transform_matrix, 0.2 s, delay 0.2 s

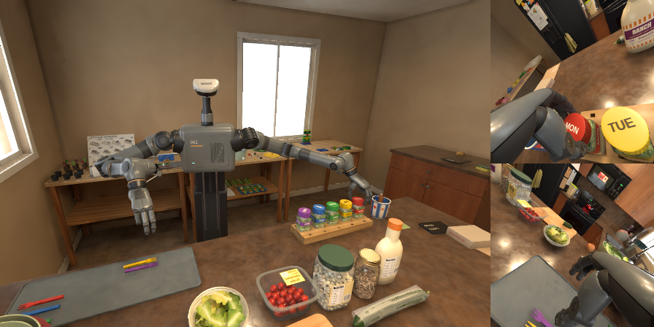R 520 -216 204, 1 1 -100, 94 35 1, 70, tips 17 3 124, 27 90 125, 6 90 125, -13 40 67. L 284 779 131, 0 0 -100, -70 -71 0, 49, tips 18 -12 124, 26 -78 125, 6 -78 125, -13 -41 57. Base. Camera 1322 38 701, -94 12 -32, 13 99 1
right matrix: -0.352 0.936 0.006 0.520 0.936 0.352 0.010 -0.216 0.007 0.010 -1.000 0.204; gripper: 0.070; thumb: 0.017 0.003 0.124; index: 0.027 0.090 0.125; middle: 0.006 0.090 0.125; ring: -0.013 0.040 0.067
left matrix: 0.710 -0.705 0.003 0.284 -0.705 -0.710 -0.004 0.779 0.005 0.001 -1.000 0.131; gripper: 0.049; thumb: 0.018 -0.012 0.124; index: 0.026 -0.078 0.125; middle: 0.006 -0.078 0.125; ring: -0.013 -0.041 0.057
base: 0.000 0.000 0.000

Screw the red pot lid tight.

right matrix: -0.352 0.936 0.007 0.521 0.936 0.352 0.010 -0.216 0.007 0.010 -1.000 0.204; index: 0.028 0.089 0.125; middle: 0.006 0.091 0.125
left matrix: 0.032 -0.999 0.007 0.281 -0.999 -0.032 -0.009 0.779 0.010 -0.007 -1.000 0.130; gripper: 0.035; thumb: 0.019 -0.035 0.120; index: 0.025 -0.067 0.123; middle: 0.006 -0.068 0.122; ring: -0.013 -0.043 0.056
